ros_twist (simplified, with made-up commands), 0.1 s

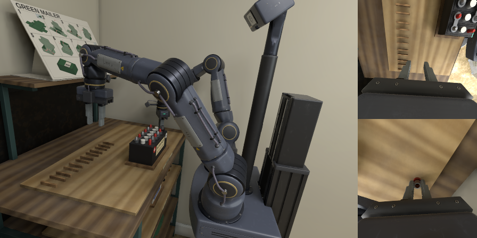R 425 -328 37, 0 0 -100, 48 -88 0, 17. L 535 159 205, 0 -1 -100, -100 1 0, 34. Base. Camera 131 786 449, 16 -94 -29, -98 -20 10

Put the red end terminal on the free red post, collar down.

right_twist: {linear: {x: 0.000, y: -0.003, z: 0.020}, angular: {x: 0.00, y: 0.00, z: 0.00}}
right_gripper: {position: 0.009}
left_twist: {linear: {x: 0.000, y: 0.000, z: 0.000}, angular: {x: 0.00, y: 0.00, z: 0.00}}
left_gripper: {position: 0.034}
cmd_vel: {linear: {x: 0.000, y: 0.000}, angular: {z: 0.00}}
